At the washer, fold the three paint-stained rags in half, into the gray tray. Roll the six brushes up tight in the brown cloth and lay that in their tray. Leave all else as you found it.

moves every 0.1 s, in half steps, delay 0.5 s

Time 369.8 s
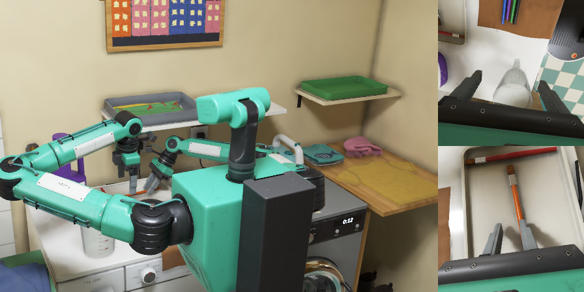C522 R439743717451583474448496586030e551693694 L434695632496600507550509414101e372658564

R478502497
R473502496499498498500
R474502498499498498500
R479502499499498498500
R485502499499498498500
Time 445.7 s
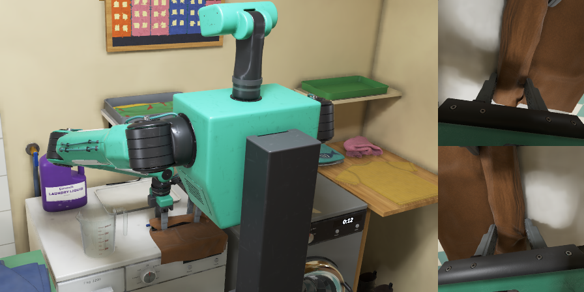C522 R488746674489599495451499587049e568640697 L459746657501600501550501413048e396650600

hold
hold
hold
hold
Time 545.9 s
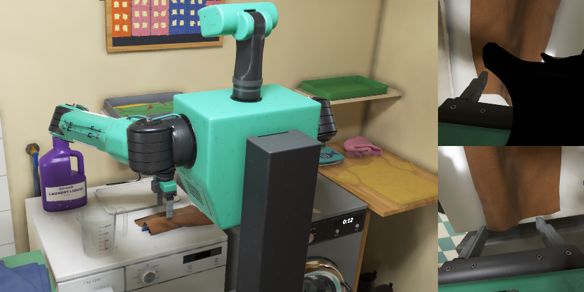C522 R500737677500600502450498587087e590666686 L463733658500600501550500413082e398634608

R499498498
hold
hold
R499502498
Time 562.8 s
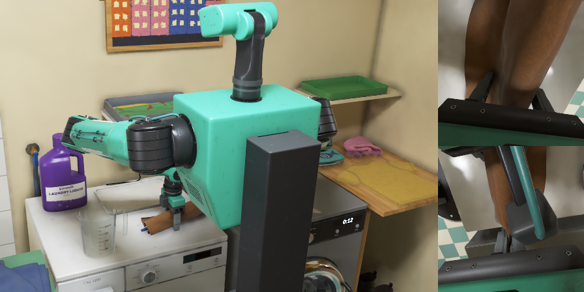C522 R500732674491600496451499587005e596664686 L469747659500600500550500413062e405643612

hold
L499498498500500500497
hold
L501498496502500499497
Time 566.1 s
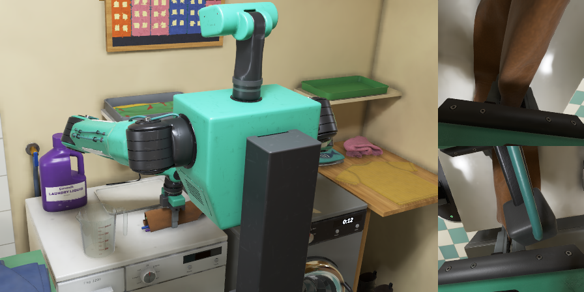C522 R500732674490599496451499587005e596664686 L469746659499600500550500413027e405643612

R499494496501500510500 L494484496499500511500
R499492496503500510500 L495482497501498510500
R499488496504498507500 L495480497505498509500
R496482495506498506500 L494478496507498508500
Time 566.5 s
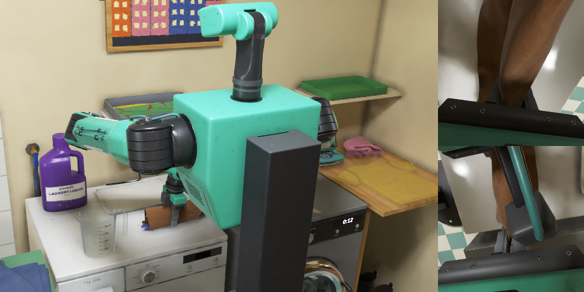C522 R500732674483598495451496587005e600664685 L468744658493600499550503413026e407641614

R494478496509498508500 L494476496509498508500e499478504
R494478496509498508500 L494476496508498506500e499476504
R494478496511500507500 L493474498511500507500e499480503
R494476496511500507500 L493474498511500507500e496484499
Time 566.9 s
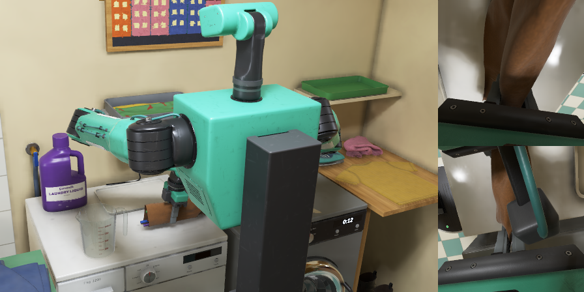C522 R500731674476597496451492587005e604664684 L467741658485599499550507414026e408639616

R494478496511498507500 L492476496509498508500e498486501
R494478496510498505500 L492476496509498508500e498486501
R496480495508498506500 L495478497508498506500e498486501
R496482495508498506500 L495480497508498504500e498486501
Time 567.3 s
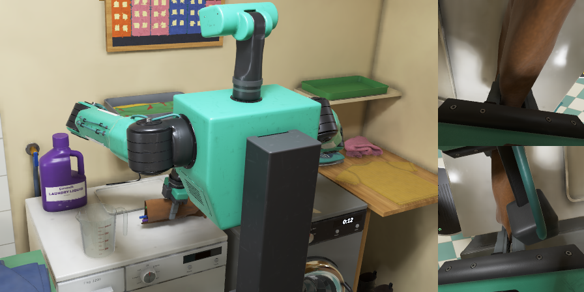C522 R499727674471596501451484586005e606664684 L466736658480598505550515415026e408634617

R497486497 L497486497506500504500
R499490496503500503500 L499490496503500503500
L499494498
hold
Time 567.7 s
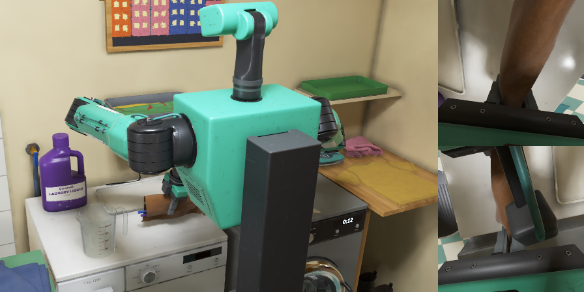C522 R497722673467594508451475584005e607663683 L465731658475596512550524417026e407630616

hold
hold
hold
R499498496
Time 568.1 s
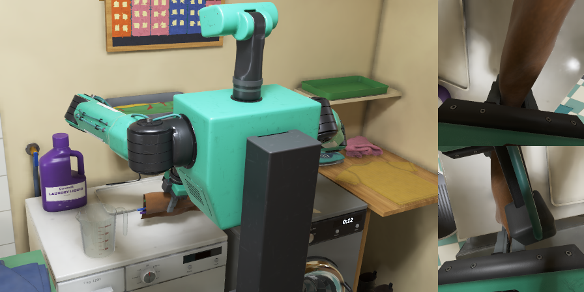C522 R497720673464593511451471582005e608662683 L464729658473595515550527418026e407628617

hold
hold
hold
R496498499503500501500 L497498499503500501500
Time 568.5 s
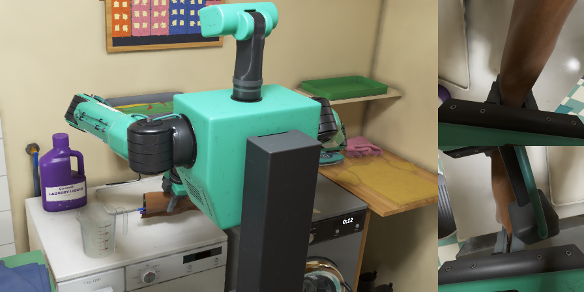C522 R497720673464593511451471582005e608662683 L464728658473595515550527418026e407628617

R494498502507500502500 L494498502507500502500
R490498503509500503500 L489498506510500505500
R487498506514500504500 L486498509513500506500
R486498509517498507500 L485498513517498507500
R485498511520498508500 L482498516520498508500
R483498512520500510500 L482496516520500508500
R483498512520500510500 L480496517520500508500
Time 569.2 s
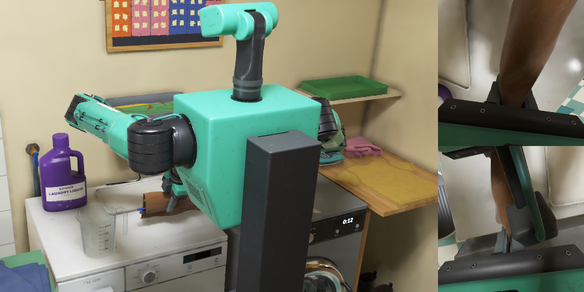C522 R497720673463592513452469582005e607663683 L464729658472594517550529418026e407628617

R483498512522498510500 L480496515520498510500
R483498512521498508500 L480496515522498510500
R481498512520500508500e489508499 L481496519521500508500e503502501
R480498515520500508500 L477498520520500508500e503504501
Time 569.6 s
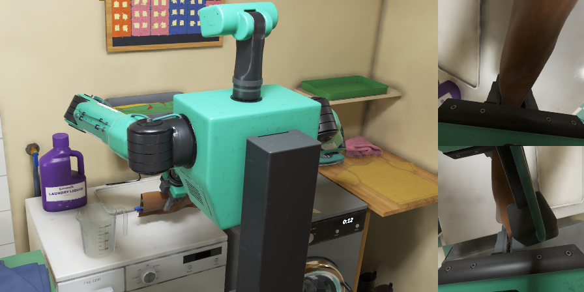C522 R494720676459588523452458577005e606665683 L461729662467590527549541423026e407628617

R477496520519498507500 L476498523519498507500
R477498520518498505505 L476498524518498505500e490524489
R476496524520498504500 L473498528518498505500e483538480
R474498525520498504500 L473500528518498505500
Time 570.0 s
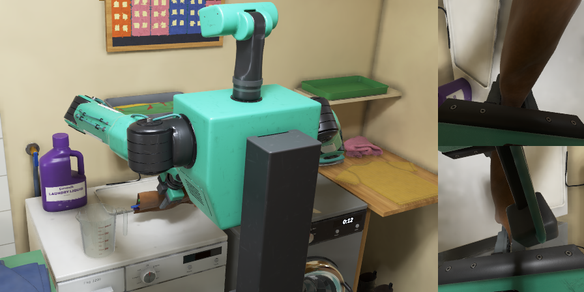C522 R490720679453581535455444569005e605668681 L457728666461583540546555430026e407630616

R473498526518498505500 L471500528520498504500
R473498528518498505500 L474498529520498504500
R475498527518498505500 L474500529518498505500e494526489
R474496525518498505500 L476500529516498505500e490536482
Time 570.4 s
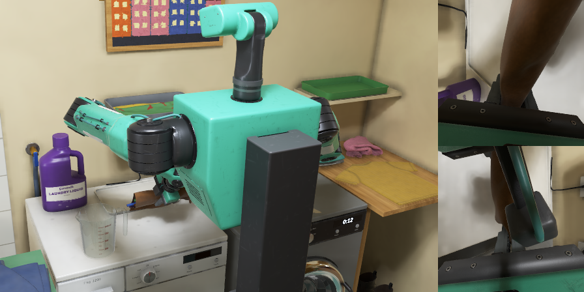C522 R485720683449573545458433560004e603670681 L452728671456574551543567439026e406632616

R476498524516500503500 L475500527516500503500e491530484
R478500522511500503500 L477502526513500500500
R482502523509498501500 L481502525508500499500
R485502524506498500500 L485504524506498500500
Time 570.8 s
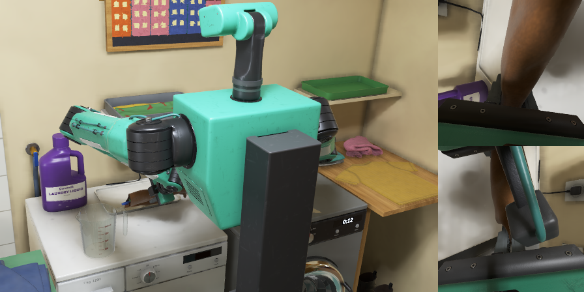C522 R480720689446565554459424550004e599672681 L446729678453565560542576450026e404637613

R486502523506500498500 L486506523506498500500
R484502522 L486506523
R486504521504500499500 L486506523504500499500
R488506521 L486506521
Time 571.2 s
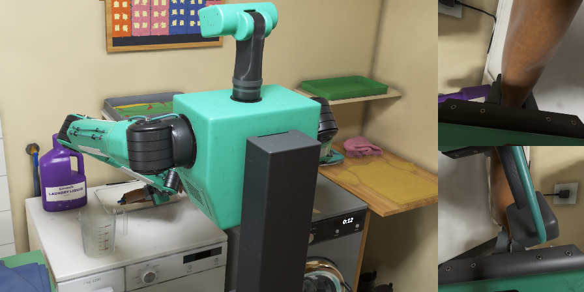C522 R474720695444557560460418541004e595674680 L440729684451557566541582459026e403643610

R488506521 L487506519e508502506
R487506519 L489506518e508500506
R489508518 L489506518e508506504
R489508518 L489508518e508506504
